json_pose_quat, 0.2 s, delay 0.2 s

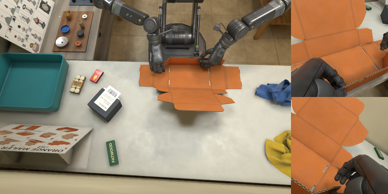R 573 -142 815, 12 15 -98, 99 9 13, 21, tips 15 28 125, 21 64 125, 4 64 125, -12 64 122, -28 67 109. L 525 57 822, -25 -55 -80, -97 9 24, 0, tips 16 -39 124, 21 -51 125, 5 -52 125, -12 -52 121, -28 -51 108. Base. Camera 1103 -159 1709, -37 -6 -93, -6 100 -4
{"right": {"position": [0.573, -0.142, 0.815], "rotation": [0.008, -0.668, -0.738, -0.095], "gripper": 0.021, "thumb": [0.015, 0.028, 0.125], "index": [0.021, 0.064, 0.125], "middle": [0.004, 0.064, 0.125], "ring": [-0.012, 0.064, 0.122], "little": [-0.028, 0.067, 0.109]}, "left": {"position": [0.525, 0.057, 0.822], "rotation": [0.297, 0.664, -0.677, 0.115], "gripper": 0.000, "thumb": [0.016, -0.039, 0.124], "index": [0.021, -0.051, 0.125], "middle": [0.005, -0.052, 0.125], "ring": [-0.012, -0.052, 0.121], "little": [-0.028, -0.051, 0.108]}, "base": [0.000, 0.000, 0.000]}

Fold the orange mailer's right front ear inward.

{"right": {"position": [0.588, -0.076, 0.806], "rotation": [0.086, -0.674, -0.734, -0.010], "gripper": 0.020, "thumb": [0.015, 0.030, 0.124], "index": [0.021, 0.063, 0.125], "ring": [-0.012, 0.065, 0.122]}, "left": {"position": [0.524, 0.058, 0.819], "rotation": [0.299, 0.664, -0.676, 0.111], "thumb": [0.021, -0.078, 0.102], "index": [0.019, -0.031, 0.115], "middle": [0.005, -0.043, 0.120], "ring": [-0.012, -0.046, 0.118]}}
